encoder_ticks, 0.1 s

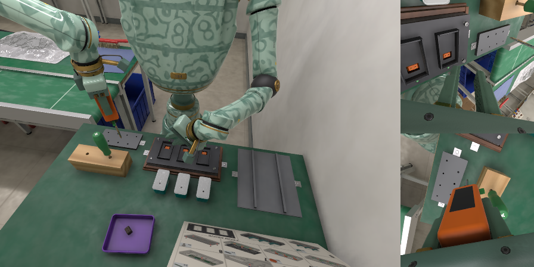R joints 107 50 -124 134 -123 80 -55, 314 -207 247, 0 -1 -100, 90 44 0, 42. L joints 30 15 -43 91 105 -106 58, 354 -6 146, -32 -61 -73, -24 -69 68, 22. Torso joints 451. Base. Camera 736 70 636, -64 3 -76, -2 100 5
3267,2613,640,3575,654,2961,1417,42,2392,2223,1555,3079,3243,841,2705,22,451,0,0,2048

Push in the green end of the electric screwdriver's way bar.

3244,2528,665,3551,662,2946,1384,32,2394,2209,1585,3022,3333,838,2619,15,452,0,0,2048
